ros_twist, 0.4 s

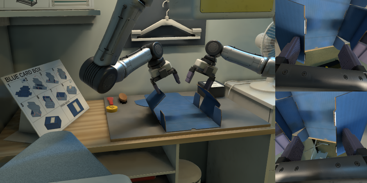R 238 -74 171, 6 42 -91, -13 -90 -42, 90. L 258 68 171, -6 -41 -91, -13 -90 42, 90. Base. Camera -768 541 479, 91 -29 -28, -31 -95 -2

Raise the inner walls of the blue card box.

right_twist: {linear: {x: -0.045, y: -0.148, z: 0.058}, angular: {x: -0.47, y: 0.01, z: 0.23}}
right_gripper: {position: 0.090}
left_twist: {linear: {x: 0.020, y: 0.132, z: 0.055}, angular: {x: 0.45, y: -0.11, z: -0.23}}
left_gripper: {position: 0.090}
cmd_vel: {linear: {x: 0.000, y: 0.000}, angular: {z: 0.000}}
